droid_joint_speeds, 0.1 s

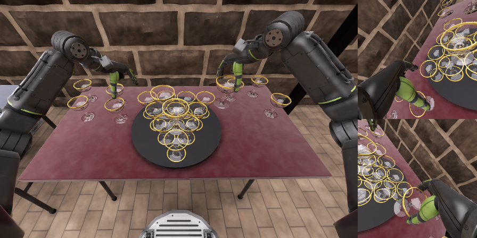R joints 77 41 -51 94 68 -87 20, 562 -188 243, -1 0 -100, 91 41 -1, 81, tips 14 -1 125, 23 96 126, 6 95 126, -10 43 56, -22 42 51. L joints 68 42 -43 90 68 -83 4, 577 221 204, 1 1 -100, -86 51 -1, 96, tips 15 12 123, 24 -104 125, 6 -106 126, -10 -40 66, -22 -39 59. Torso joints 296. Base. Head 0 48. Camera 102 0 545, 67 0 -75, 0 -100 0

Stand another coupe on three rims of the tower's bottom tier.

[0.19, -0.44, -0.11, 0.13, -0.16, -0.25, 0.52, 0.30, 0.000, 0.000, 0.000, 0.000, 0.000, 0.000, 0.000, 0.000, 0.000, 0.000, 0.000, 0.000, 0.000, 0.000, 0.000, -0.18, 0.14, 0.11, -0.42, 0.21, 0.25, -0.67, 0.00, 0.000, 0.000, 0.000, 0.000, 0.000, 0.000, 0.000, 0.000, 0.000, 0.000, 0.000, 0.000, 0.000, 0.000, 0.000, 0.000, 0.000, 0.000, 0.00, 0.00, 0.00]
